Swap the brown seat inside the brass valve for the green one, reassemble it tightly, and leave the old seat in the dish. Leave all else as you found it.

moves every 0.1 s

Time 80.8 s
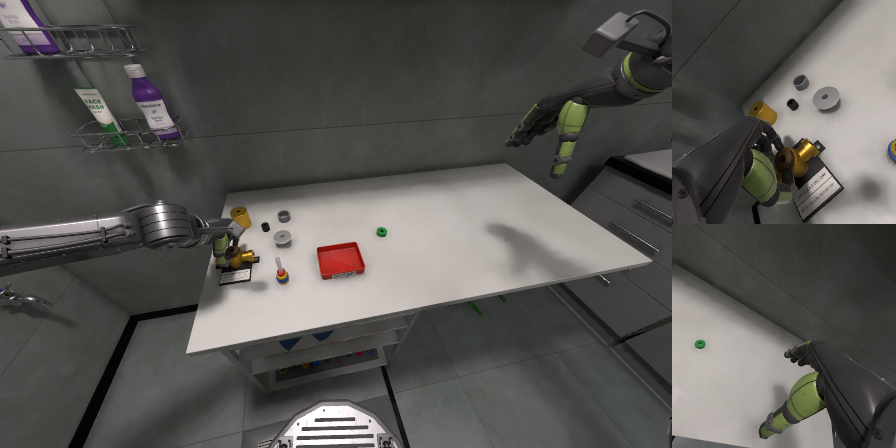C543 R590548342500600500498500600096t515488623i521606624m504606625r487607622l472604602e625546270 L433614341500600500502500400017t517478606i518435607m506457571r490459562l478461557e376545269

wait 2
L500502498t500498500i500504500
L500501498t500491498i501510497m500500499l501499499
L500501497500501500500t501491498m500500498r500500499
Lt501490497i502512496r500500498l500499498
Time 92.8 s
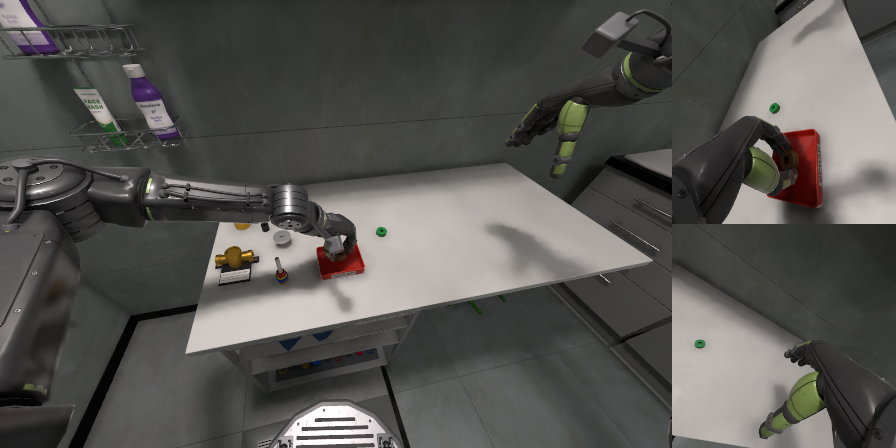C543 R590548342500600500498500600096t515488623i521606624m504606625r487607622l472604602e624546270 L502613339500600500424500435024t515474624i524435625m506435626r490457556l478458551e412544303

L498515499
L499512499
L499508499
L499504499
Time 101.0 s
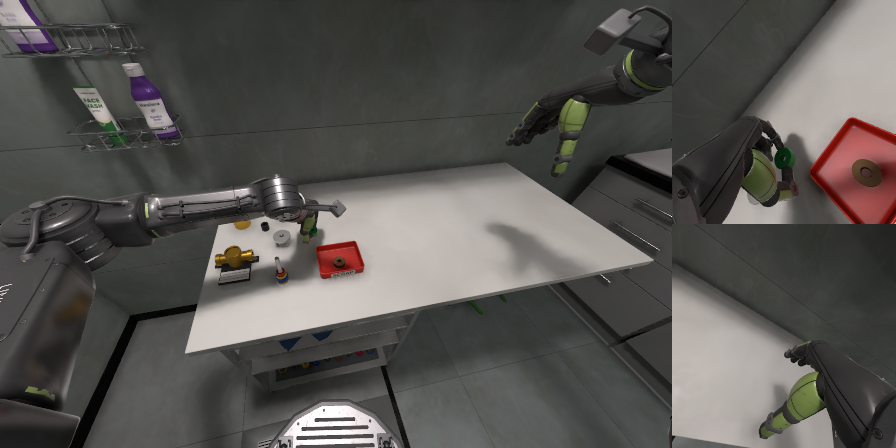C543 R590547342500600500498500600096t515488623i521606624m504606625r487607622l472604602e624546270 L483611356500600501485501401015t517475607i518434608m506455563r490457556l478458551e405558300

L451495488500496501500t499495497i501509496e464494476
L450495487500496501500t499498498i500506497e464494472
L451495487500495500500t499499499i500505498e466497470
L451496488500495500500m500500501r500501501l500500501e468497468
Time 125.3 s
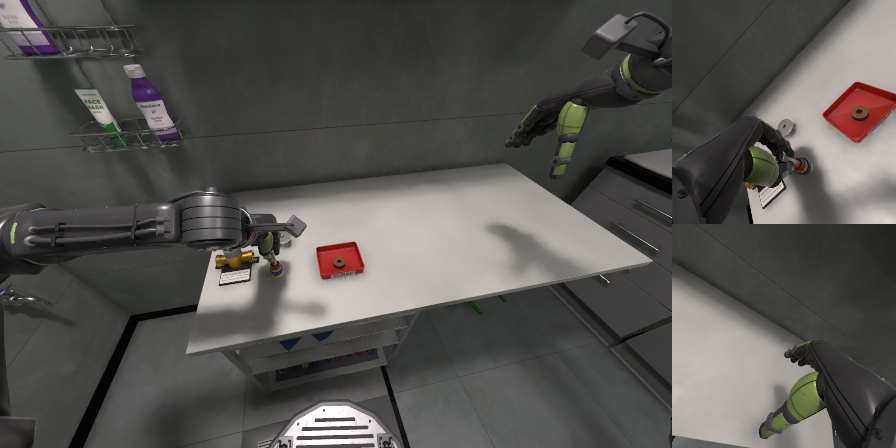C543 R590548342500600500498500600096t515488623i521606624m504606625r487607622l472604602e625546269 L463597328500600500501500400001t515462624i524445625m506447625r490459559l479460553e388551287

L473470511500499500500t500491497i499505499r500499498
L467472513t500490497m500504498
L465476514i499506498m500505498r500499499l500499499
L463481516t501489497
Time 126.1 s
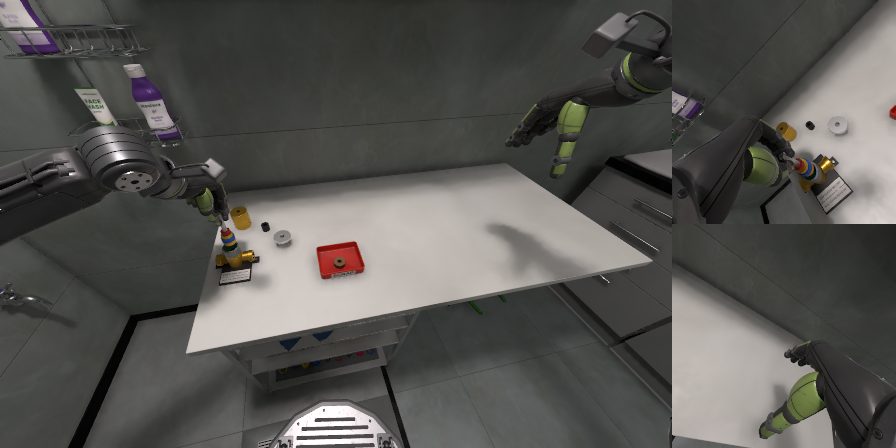C543 R590548342500600500498500600096t515488623i521606624m504606625r487607622l472604602e625546270 L433585341500600500501500400000t515461624i524445625m506447626r490458556l478458551e376549269

L485501506e497501494
L493501502
L498499500
hold
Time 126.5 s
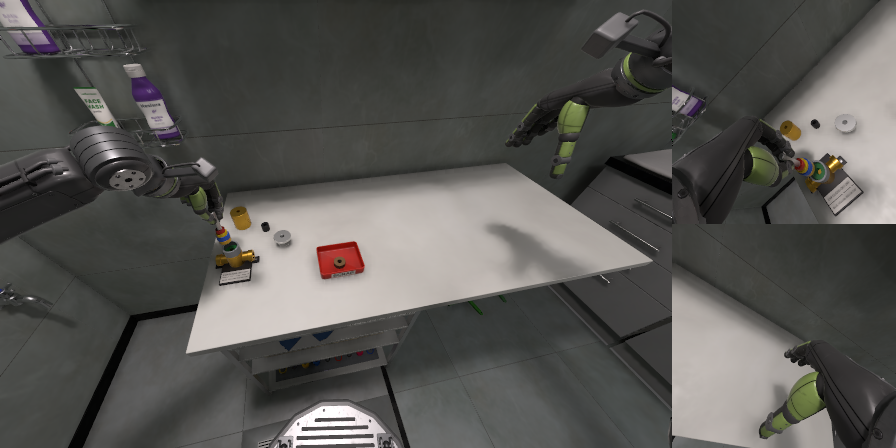C543 R590548342500600500498500600096t515488623i521606624m504606625r487607622l472604602e625546270 L431585343500600500501500400000t515461624i524445625m506447626r490457556l478458551e375549267

hold
L502499497500500499500
L503500495499500498500
L503501494499500498500
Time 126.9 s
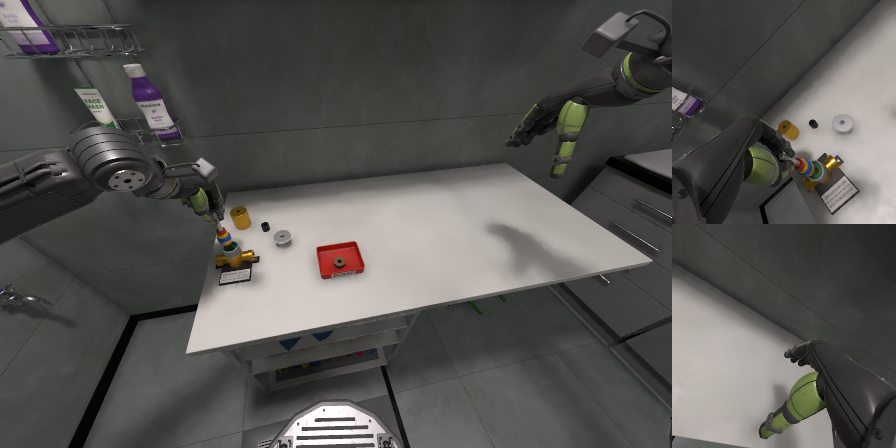C543 R590548342500600500498500600096t515488623i521606624m504606625r487607622l472604602e625546270 L431585342502600499501499400000t515461624i524445625m506447626r490457556l478458551e374550267

L503502495499500498500
L502503497
L501503499500500499500
L500504499
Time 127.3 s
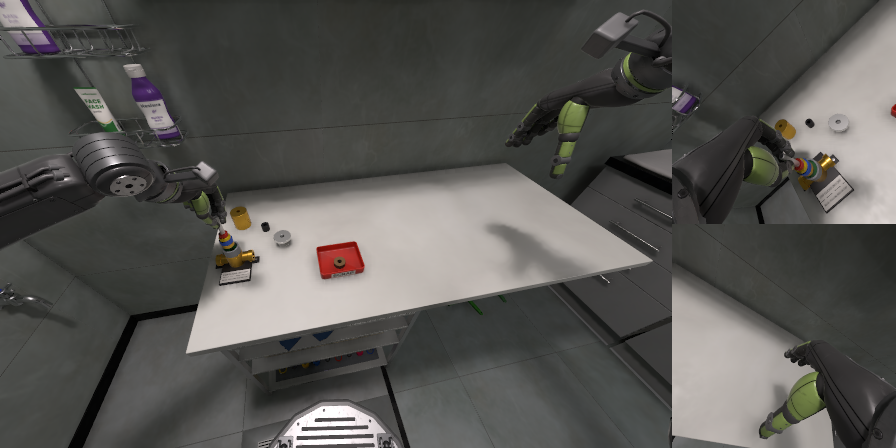C543 R590548342500600500498500600096t515488623i521606624m504606625r487607622l472604602e625546270 L432587341504600499501499400000t515461624i524445625m506447626r490457556l478458551e374550266

L500505499
L500505499
L500505499
L499506499
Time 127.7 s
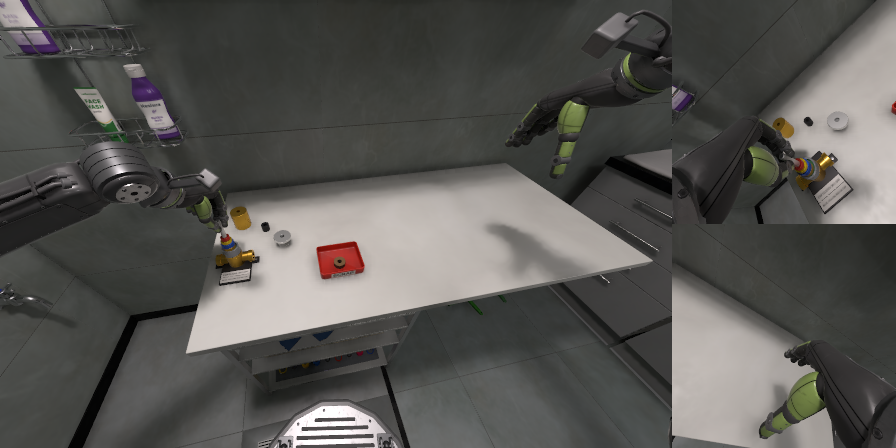C543 R590548342500600500498500600096t515488623i521606624m504606625r487607622l472604602e625546270 L432590341504600499501499400000t515461624i524445625m506447626r490457556l478458551e374551266

L500506499
L500503499
hold
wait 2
L500498499
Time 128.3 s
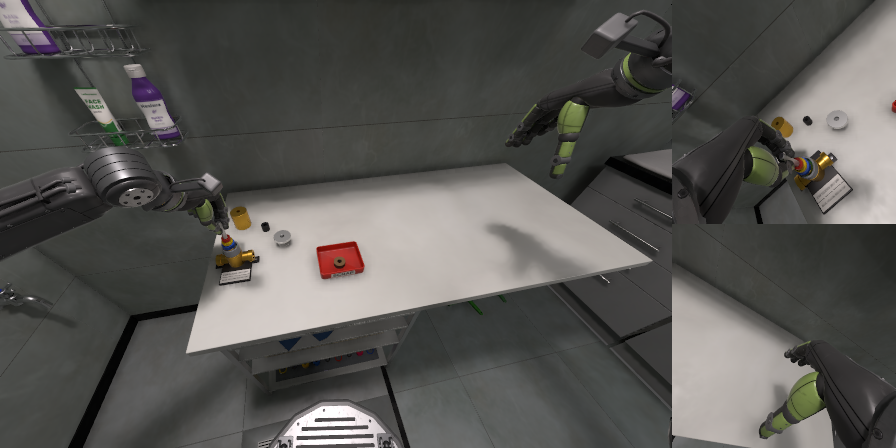C543 R590548342500600500498500600096t515488623i521606624m504606625r487607622l472604602e625546270 L432591341504600499501499400000t515461624i524445625m506447625r490457556l478458551e374552266

L500496499
L502496497501500502500
L504496496502500504500
L503499496502500503500
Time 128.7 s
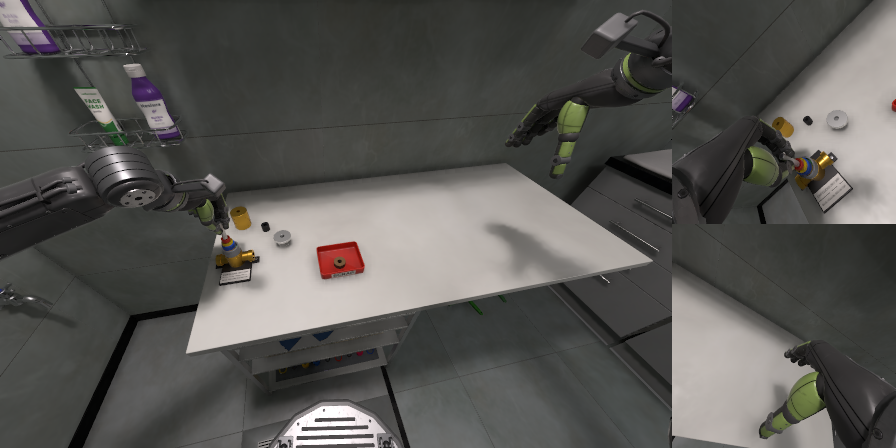C543 R590548342500600500498500600096t515488623i521606624m504606625r487607622l472604602e625546270 L433591340501600500501500400000t515461624i524445625m506447626r490457556l478458551e374551267

L501501498
L500502499
L500501499
hold
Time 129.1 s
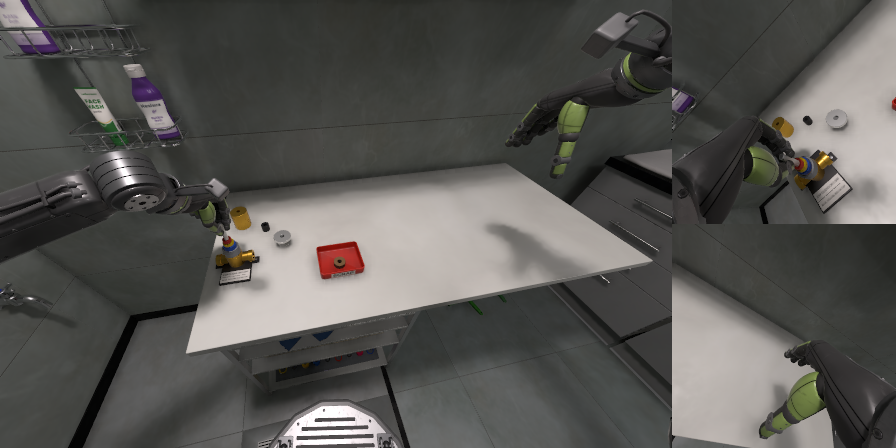C543 R590548342500600500498500600096t515488623i521606624m504606625r487607622l472604602e625546270 L433591340500600501501501400000t515461624i524445625m506447625r490457556l478458551e374552267

hold
L499500499500502500500t500495499i499503499m500503499
L499499499500504500500t500501500i500501500m500501500
L499499499500504500500t500502500i500498500m500498500
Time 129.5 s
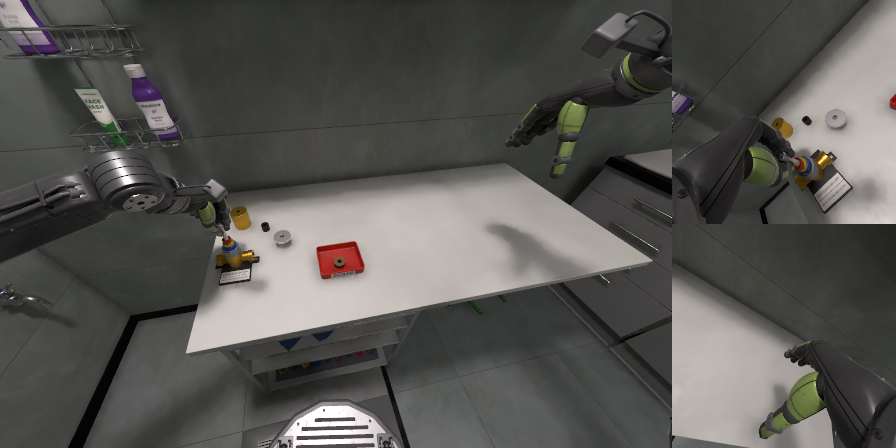C543 R590548342500600500498500600096t515488623i521606624m504606625r487607622l472604602e625546270 L433591340500600501499501400001t515462624i524445625m506447626r490457556l478458551e374552267

L500498499t500504500i500496500m500495500
L500493499t500510500i501488500m500486500r500501502l500501501
L500487500t500522500i500480499m500475499r501503503l500500503
L499487503t500531500i499472500m500467499r500502506l500501503
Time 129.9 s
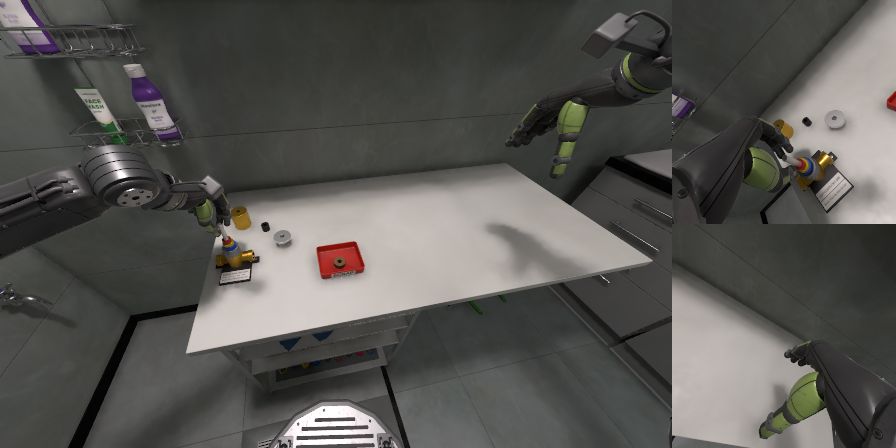C543 R590548342500600500498500600096t515488623i521606624m504606625r487607622l472604602e625546270 L433589340500600501497501400025t515473625i525434625m506433626r490459558l478459552e374551266

L498488509t500529500i499470500m500472500r500501504l501502506
L496487518m500482500r500500503
L495485526499499500500r500500502l500500503e509490515
L493491532i500498500r500500502l500500502e511493518
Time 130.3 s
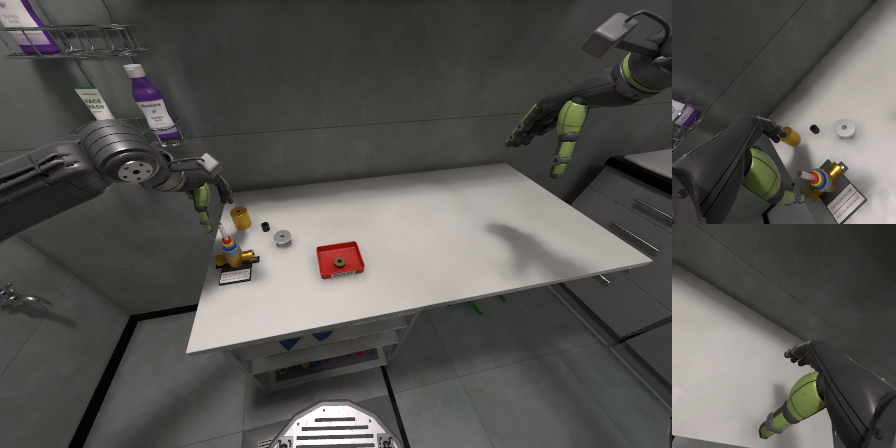C543 R590548342500600500498500600096t515488623i521606624m504606625r487607622l472604602e625546270 L432583348500600500497500400082t515502625i524404626m506405625r490460562l478461558e377548271

L493500534500499500500r500500502e511500518
L493512533r500500502e511503517
L493522531501499500500r500500502l501500501e510507515
L494528529501498500500
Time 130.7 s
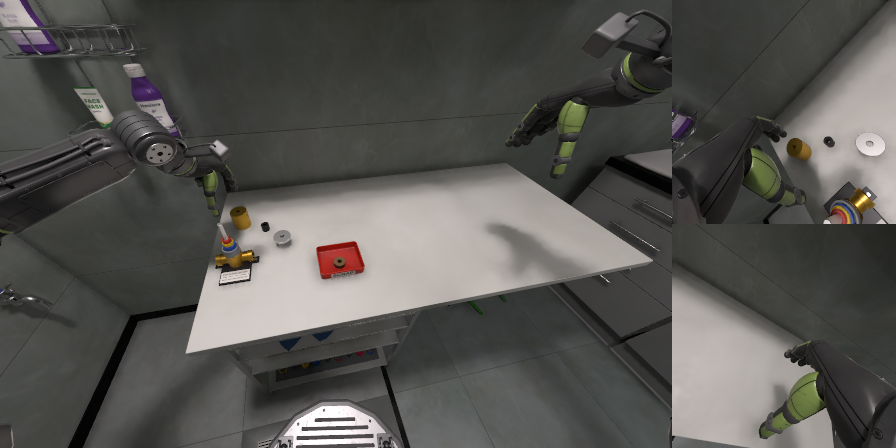C543 R590548342500600500498500600096t515488623i521606624m504606625r487607622l472604602e625546270 L429586361500600499498499400084t515503625i524404626m506404625r490460565l478461559e382549279

L494531527
L495531525
L495528522501499500500
L496520515
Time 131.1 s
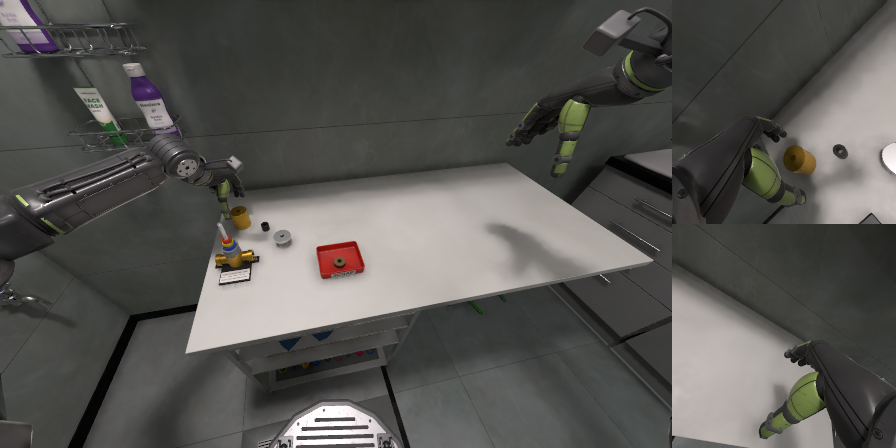C543 R590547342500600500498500600096t515488623i521606624m504606625r487607622l472604602e625546269 L427601374500600500500500400083t515503625i524404626m506404625r490460566l479461560e386555285

L498512509
L499505504
hold
hold
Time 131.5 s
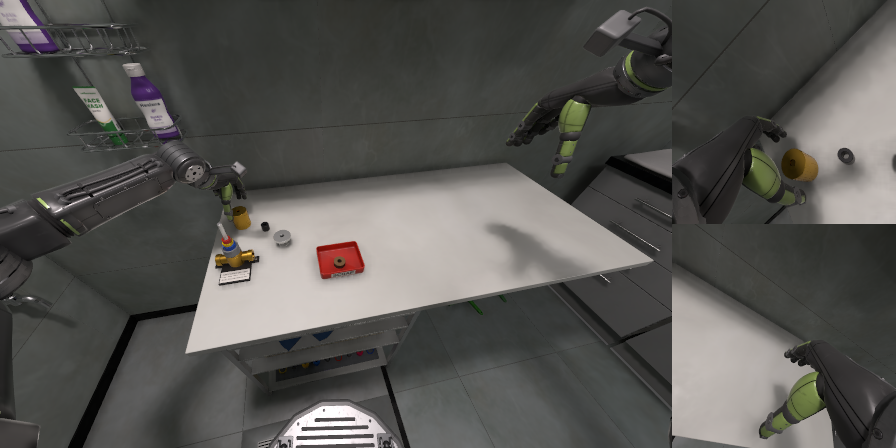C543 R590547342500600500498500600096t515488623i521606624m504606625r487607622l472604602e625546269 L426605377500600500501500400083t515503625i524404626m506404625r490460566l479461560e388556286

L499505499t500495500i500505500m500506500
L499511499t500489500i500511500m500512500
L499514499t500489500m500512500
L499512499t500489500i500510500m500512500
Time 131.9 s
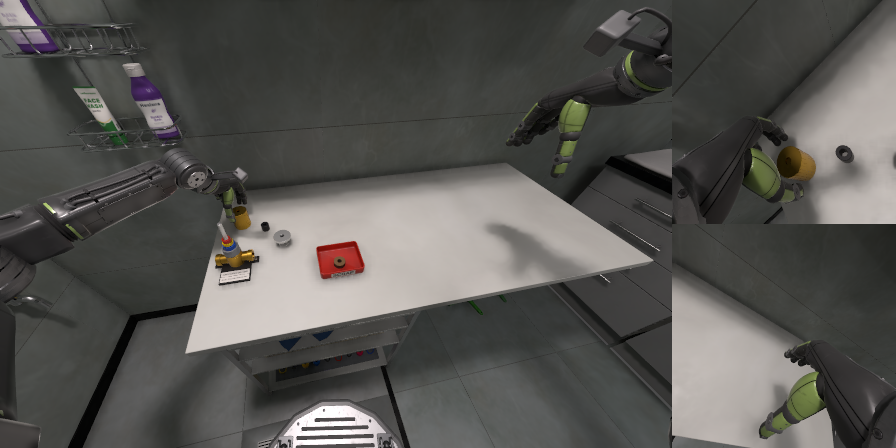C543 R590547342500600500498500600096t515488623i521606624m504606625r487607622l472604602e625546269 L426609377500600500501500400065t515493625i524413626m506414625r490460566l479461560e388558286

Lt500490500i500511500m500512500
L500501499t500490500i500511500m500512500
Lt500491500i500512500m500511500
Lt500503500i500506500m500505500
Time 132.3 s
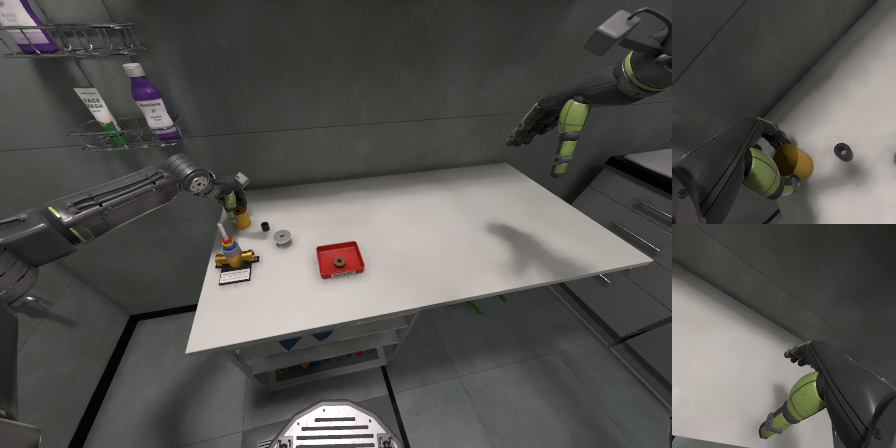C543 R590547342500600500498500600096t515488623i521606624m504606625r487607622l472604602e625546270 L426611377500600500501500400043t515484625i524426626m506427626r490460566l479461560e388559286

Lt500498499i500502499m500502499
Lt500487498i499504499m500504498r500499498l500500498
L499495498t501477496i499507498m500506497r500500497
L500488498t502477495i499509498m500509497r500500497l501500497
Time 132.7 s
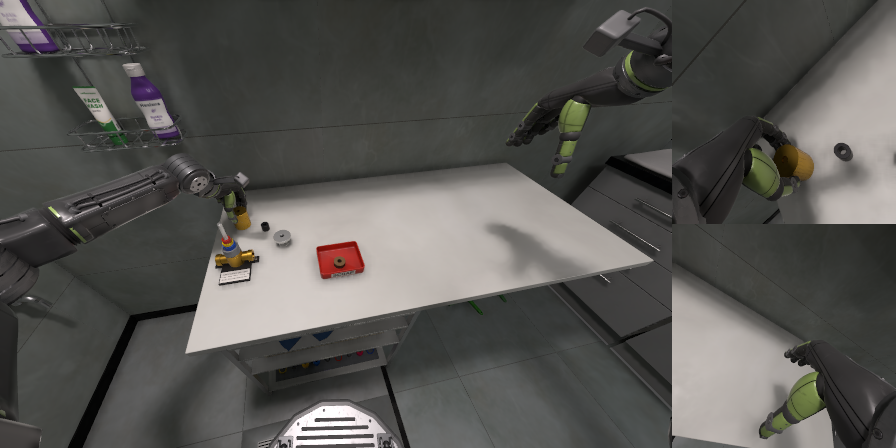C543 R590547342500600500498500600096t515488623i521606624m504606625r487607622l472604602e625546269 L426611377500600500501500400041t515484624i524427626m506428625r490460564l479460558e388559286

L500477494t502477495i499512497m499512496r500500497
L501468488m499512497r500500497l501499498e494486495
L501461480r500500497l500500498e491483490
L502458475r500500497l500500498e490484488
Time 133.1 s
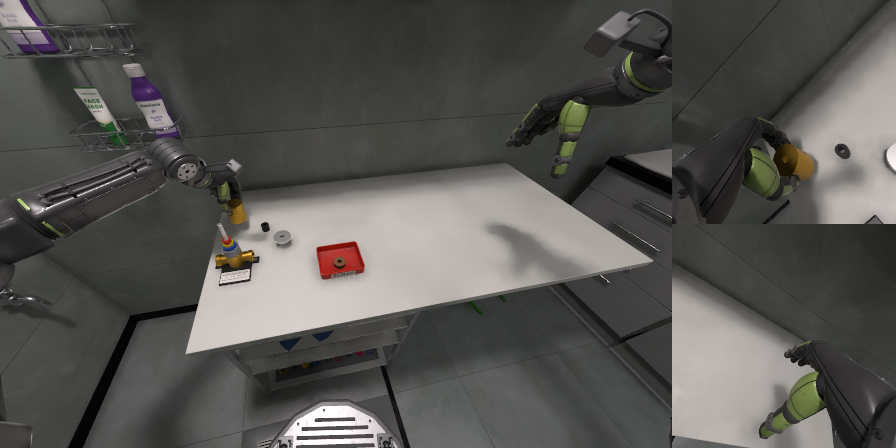C543 R590548342500600500498500600096t515488623i521606624m504606625r487607622l472604602e625546269 L426599372500600501501501400040t515483624i524427625m506428625r490460561l479460555e385554283

L502458471e489484485
L502458470499499500500r500499497l500499498
L502460469
L502461469500500500500
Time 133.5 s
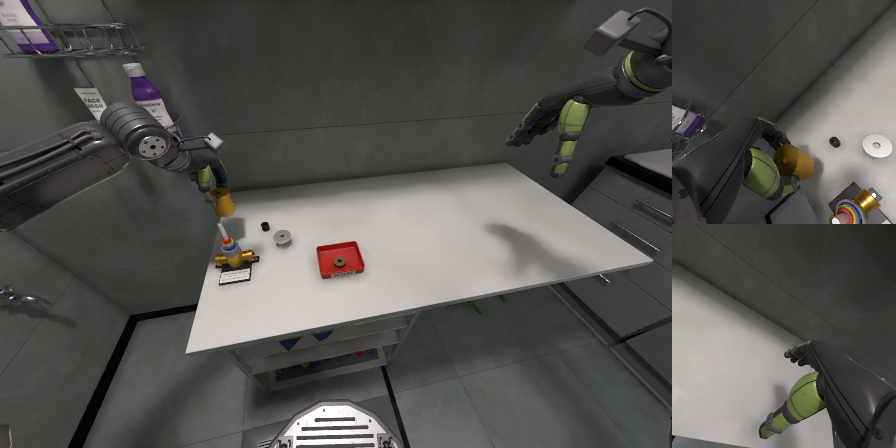C543 R590547342500600500498500600096t515488623i521606624m504606625r487607622l472604602e625546269 L427581359500600500501500400040t515483624i524427625m506428625r490459557l478459553e380548276

L502469468r500499499l500499498
L502478468
L502489474
L501496482r499499499
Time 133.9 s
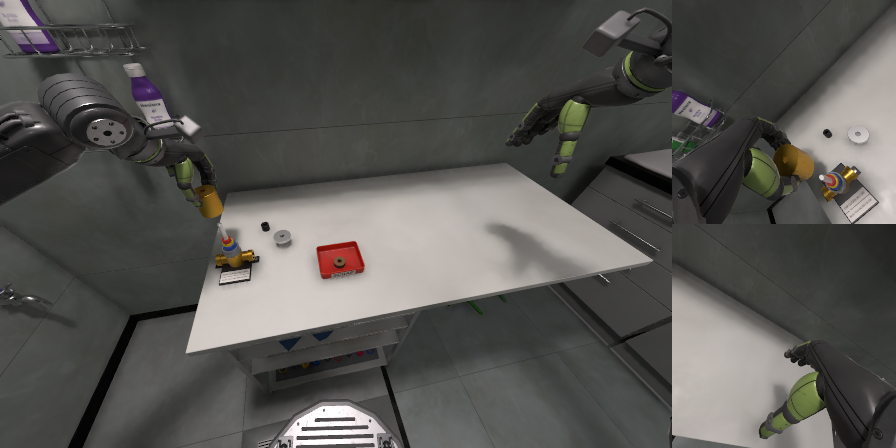C543 R590547342500600500498500600096t515488623i521606624m504606625r487607622l472604602e625546270 L428572348500600501501501400040t515483624i524427625m506428625r490458557l478458551e376545270

L500499491
hold
hold
hold
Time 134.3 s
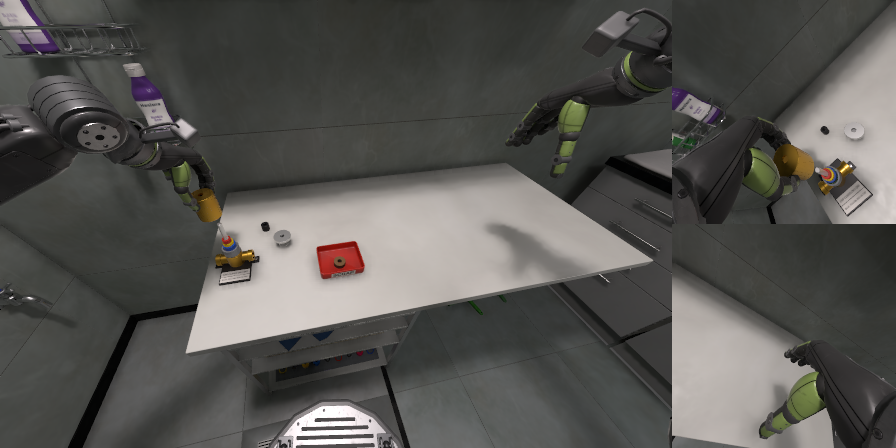C543 R590547342500600500498500600096t515488623i521606624m504606625r487607622l472604602e625546270 L428572344500600500501500400040t515483624i524427625m506428625r490458556l478458551e376546269

L506500495
L511502491
L511505490
L508508492e500500500
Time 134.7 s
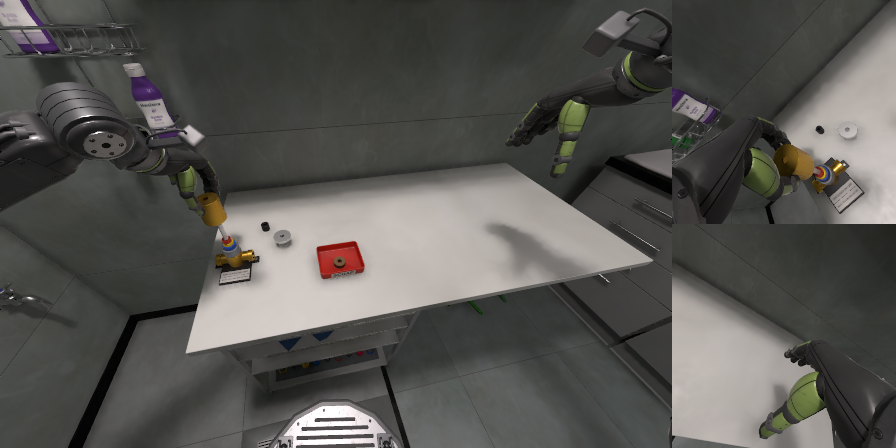C543 R590547342500600500498500600096t515488623i521606624m504606625r487607622l472604602e625546270 L432574342500600500501500400040t515483624i524427625m506428625r490458556l478458551e376546269

L505514495e499500498
L503518497
L500518498
L500516499
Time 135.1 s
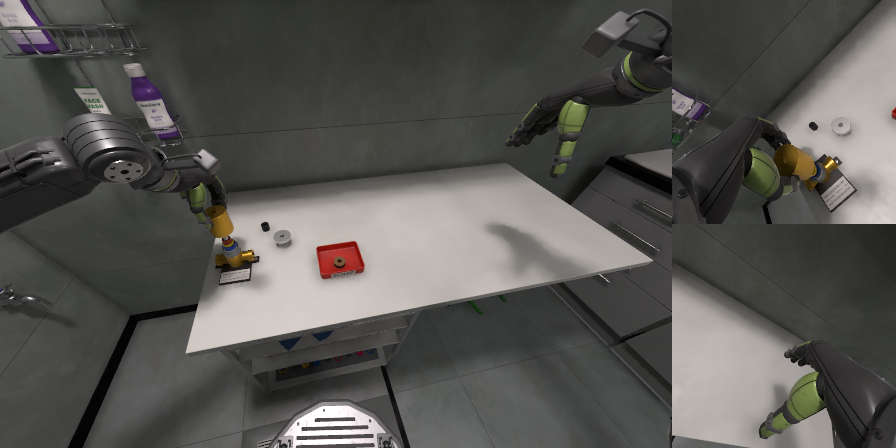C543 R590547342500600500498500600096t515488623i521606624m504606625r487607622l472604602e625546270 L433582341500600500501500400040t515483624i524427625m506428625r490458556l478458551e375547268

L500514499
L500511499
L500508499
L500506499
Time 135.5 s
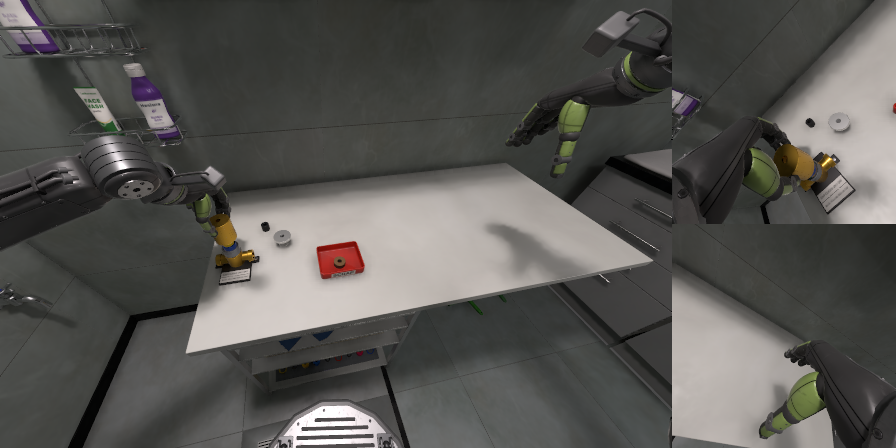C543 R590547342500600500498500600096t515488623i521606624m504606625r487607622l472604602e625546270 L433588341500600500501500400040t515483624i524427625m506428625r490458556l478458551e375550268

L500506499
L500506499
hold
hold
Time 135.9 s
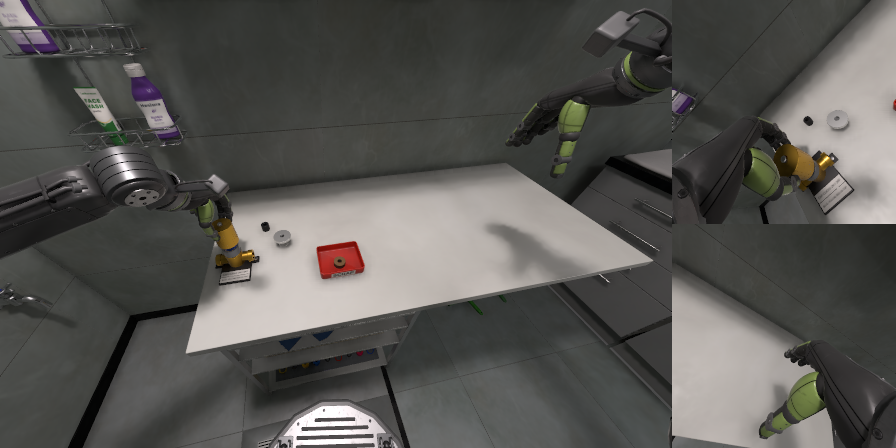C543 R590547342500600500498500600096t515488623i521606624m504606625r487607622l472604602e625546270 L433591341500600500501500400040t515483624i524427625m506428625r490458556l478458551e375551268

hold
Lt500478496m500512496r500499500
L500498499
L500501498
L500504498
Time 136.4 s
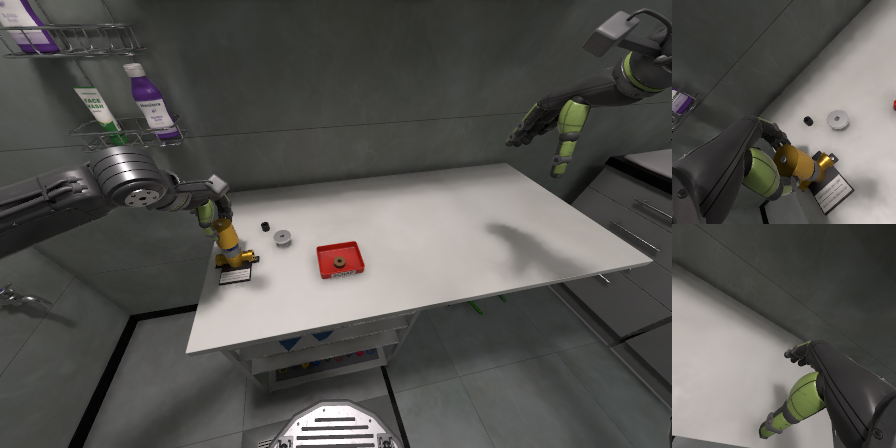C543 R590547342500600500498500600096t515488623i521606624m504606625r487607622l472604602e625546270 L433591341500600500501500400040t514483624i524427625m506429625r490457556l478458551e375551267

L500506498500498500500
L500508498500494500500t502477495
L500508498500484500500
L500506497500471500500
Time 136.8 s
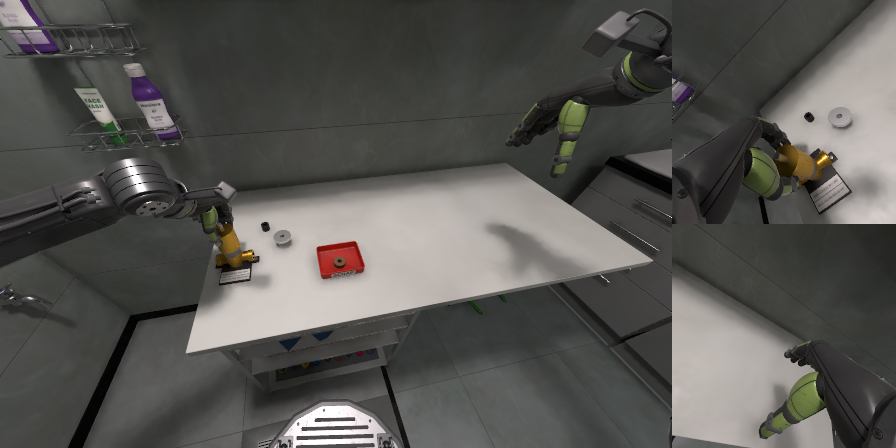C543 R590547342500600500498500600096t515488623i521606624m504606625r487607622l472604602e625546270 L433595340500600500509500400040t514483624i524427625m506428625r490457556l478458551e376552269

L500504497500458500500e518496530
L500502498500449500500e527495539
L501501498500446500500e532490540
L501502497500445500500e537475537
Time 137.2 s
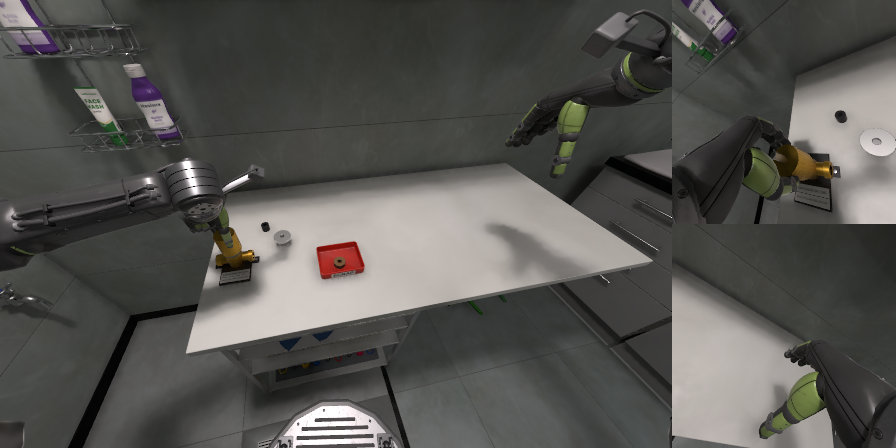C543 R590548342500600500498500600096t515488623i521606624m504606625r487607622l472604602e625546270 L433597340501600500568499427040t514483624i524427625m506428625r490457556l478458551e386550284

L500501497500444501500e539462531
L500500497500444501500e541459525
L500500498500448501500e538466519
L500500499500455500500e529482514
